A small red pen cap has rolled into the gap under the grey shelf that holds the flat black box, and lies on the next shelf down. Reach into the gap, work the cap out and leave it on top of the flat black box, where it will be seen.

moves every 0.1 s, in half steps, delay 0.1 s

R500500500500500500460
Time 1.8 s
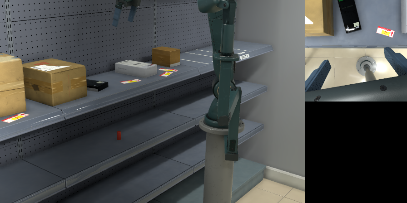C517 R470554683473595518544496590110

R502504501501498498460
R504508501501498498460
R509518504504494498460
R515530510508490496468
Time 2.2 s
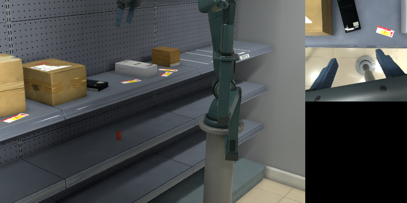C517 R471555683474595518543495590067

R521548515509486494500
R525560517509482494500
R529574518508478498500
R532586517506476502500
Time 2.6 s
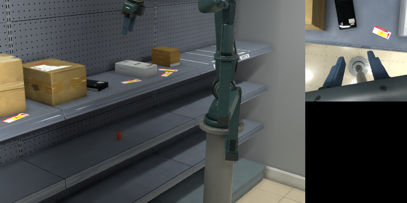C517 R475565686475595521533488594046

R535596517502474504500
R535602517498472506500
R536606515494470508500
R537608513492472509500
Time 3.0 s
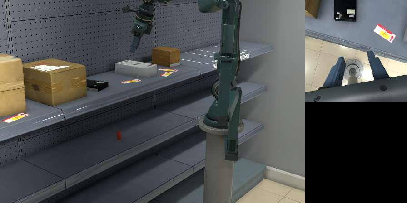C517 R482584690469593517516487598046

R536608511490474508500
R535608509489474509500
R535608509489476509500
R534608511487478508500
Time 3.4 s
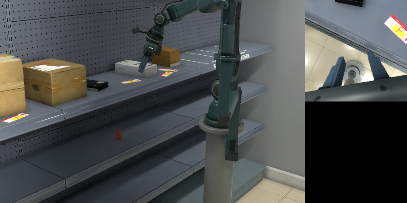C517 R489606692461592504499495600046

R534608511488478506500
R534608511488478506500
R533610508488480506500
R530610509488484506500
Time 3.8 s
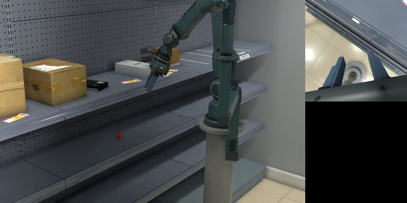C517 R495627694457590490484503599046

R529610510490486508500
R526610511490488508500
R521612512492490509500
R514612512495494511500
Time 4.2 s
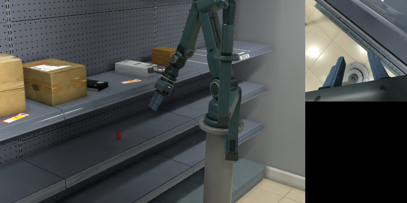C517 R501649696453586479474509596046

R508612513499502512500
R499610516503510514500
R488600521506518516500
R475586529507526517500
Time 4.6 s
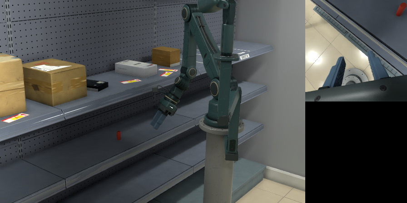C517 R501671699445581480476507597046

R467568538506532519500
R458546546506534519500
R452528552507534522500
R443514555506532523500
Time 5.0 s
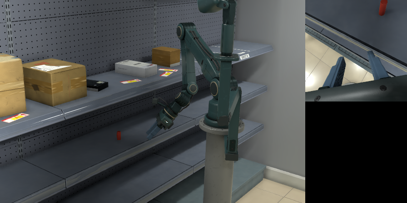C517 R494684707433574497497501600046

R435504559505530525500
R429496560505526525500
R431490554503522524500
R438490547502518521500
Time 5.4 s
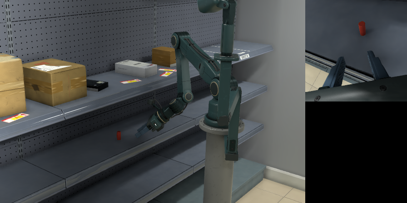C517 R481684718422562513516499599046

R450492534503512517500
R465494522503508509500
R480496511501504506500
R491498506
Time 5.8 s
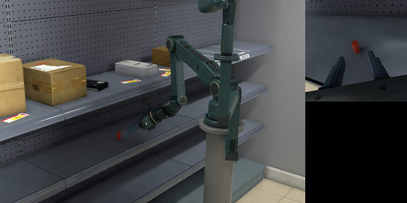C517 R472683724418554520524500597046

hold
hold
hold
R494504501502500501500
R487510501502500504500
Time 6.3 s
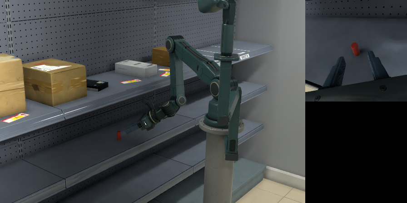C517 R472683725418553521524500597046

R476518503504500512500
R469520506505498521500
R465518508506498523500
R467514509504500522500
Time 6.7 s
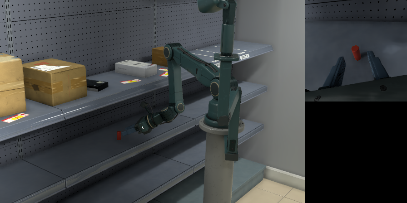C517 R467686726413544521524500597046

R468512507503500514500
R471512507
R477508506
R486506503
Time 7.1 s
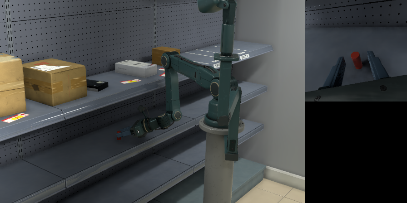C517 R461689727410537522524500597046

R493502503
hold
R500500500502500501500
R500500500502500501467
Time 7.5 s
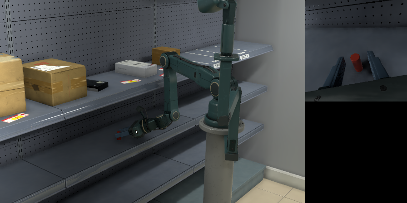C517 R459689728410537522524500597046

hold
hold
hold
hold
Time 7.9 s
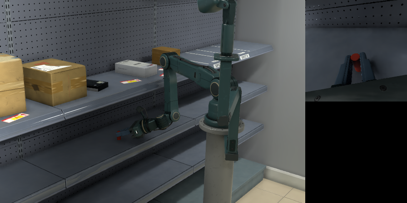C517 R459689728409536522524499597017

R500500500500500500493
hold
R500500500500500500504
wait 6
R509496494499498497500
R519492486499496494500
R538486473500490490500
R554480460500484483500
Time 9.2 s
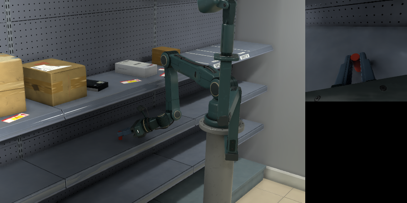C517 R462688726410538521522499598017

R573478443500478478500
R581480432500474476500
R580484426499472473500
R573486429498470472500
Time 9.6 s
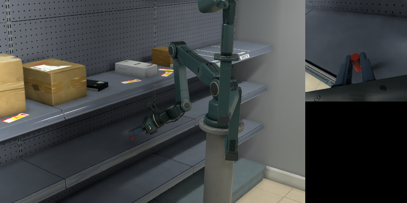C517 R476684715415551508507497600017

R568482433497468473500
R562478438495468475500
R555464445493468475500
R549450451493468475500
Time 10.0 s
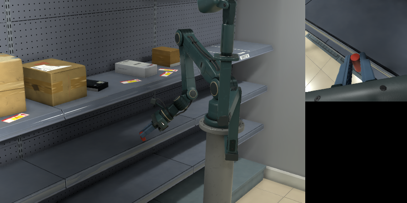C517 R489680702425565490485499599017

R541430458491470477500
R532414464491472477500
R520400470492480480500
R510392475494486484500
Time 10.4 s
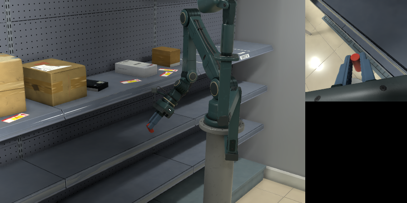C517 R497665694440575472467508594017

R498388479497492491500
R486386481501498496500
R474388485502506501500
R464388485504512505500
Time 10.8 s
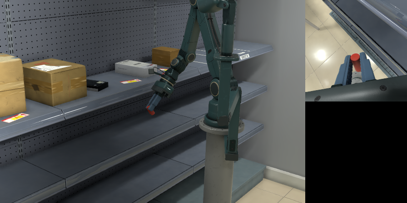C517 R496643690446578469464512593017

R452392491505516511500
R440396495507518515500
R424406504505522521500
R414416509504524522500
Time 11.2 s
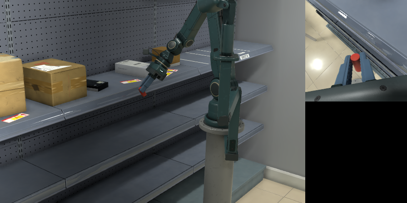C517 R486622688437575479474506596017

R403430518502524526500
R393442525503524527500
R386460531502524528500
R384474534502524528500
